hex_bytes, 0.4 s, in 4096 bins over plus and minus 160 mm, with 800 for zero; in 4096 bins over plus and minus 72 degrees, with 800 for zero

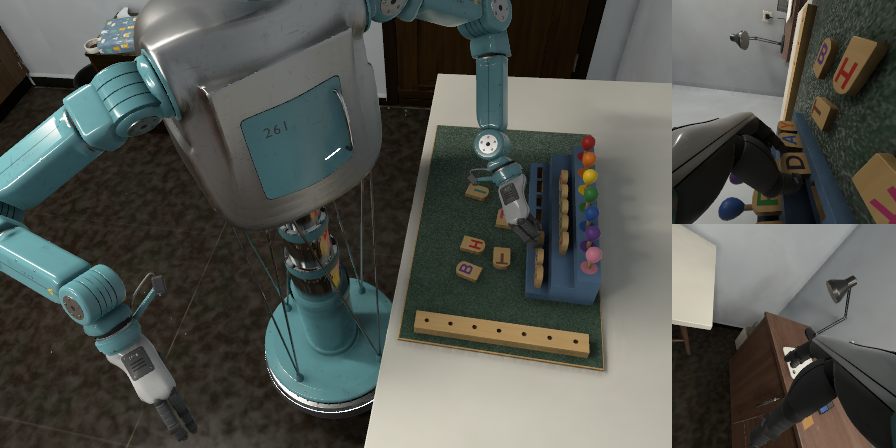R -364 850 356, 0 100 0, 53 0 -85, 96, tips 15 -12 123, 21 106 124, 4 106 125. L 313 1027 754, 59 75 -31, 21 23 95, 20, tips 15 -23 124, 15 -70 125, 7 -45 65. Camera 1086, -9 77 63, 99 12 0

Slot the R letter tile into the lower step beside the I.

8008008008008008000008008008008008008008008008007FB81A7E5800800800C7880285980E7FA7AC80C800800800
